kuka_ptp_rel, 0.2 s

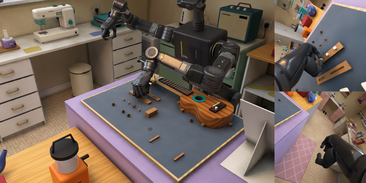R joints 122 81 -73 114 -91 92 -148, 425 -386 181, 0 0 -100, 100 0 0, 10, tips 18 29 107, 18 65 107, 6 44 74, -10 40 66, -22 39 59. L joints 98 23 -79 99 50 -101 64, 556 79 30, -1 25 -97, -100 0 0, 0, tips 18 -35 106, 19 -56 108, 6 -44 68, -10 -40 60, -21 -40 55. Torso joints 166. Base. Camera 1245 870 686, -55 -66 -51, -77 64 -1

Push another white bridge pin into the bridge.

R: GRIP(10.5)
L: PTP_REL {A1 0.59, A2 0.08, A3 0.58, A4 0.18, A5 0.62, A6 -0.68, A7 -0.30}
L: GRIP(0.4)
L: SET_thumb({thumb_x -0.3, thumb_y 1.0, thumb_z 0.4})
L: SET_middle({middle_x 0.0, middle_y 0.0, middle_z -1.2})
L: SET_ring({ring_x 0.1, ring_y -1.0, ring_z -0.8})
L: SET_little({little_x -0.5, little_y 0.2, little_z -1.6})
